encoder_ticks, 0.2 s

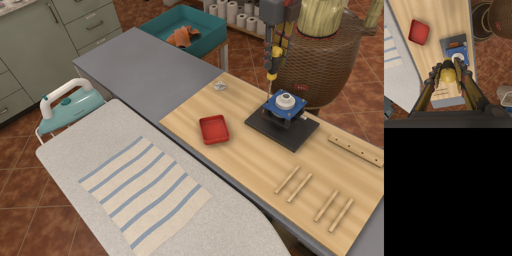R joints 8 0 23 91 0 65 -67, 550 -73 289, 0 0 -100, -86 52 0, 30. Torso joints 243. Camera 1192 33 747, -56 -35 -75, -41 90 -12
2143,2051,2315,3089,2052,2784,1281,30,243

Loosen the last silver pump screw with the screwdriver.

2145,2052,2316,3089,2056,2786,907,22,243
